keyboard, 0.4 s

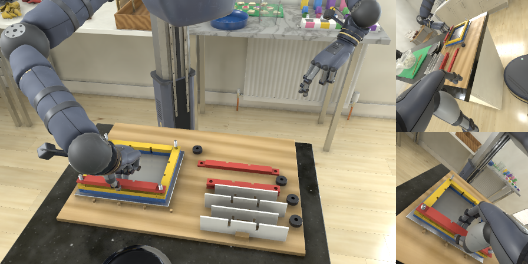R -196 566 527, -1 100 3, 15 -3 99, 14, tips 15 32 124, 23 61 125, 6 61 125, -10 41 57, -21 38 54. L 348 489 830, 0 100 0, 86 0 52, 96, tips 15 12 123, 24 -105 124, 6 -106 125, -10 -40 67, -21 -39 60. Base. Camera 635, -1 62 78, 100 2 0

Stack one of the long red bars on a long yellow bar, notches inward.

R> a1 f2 x14
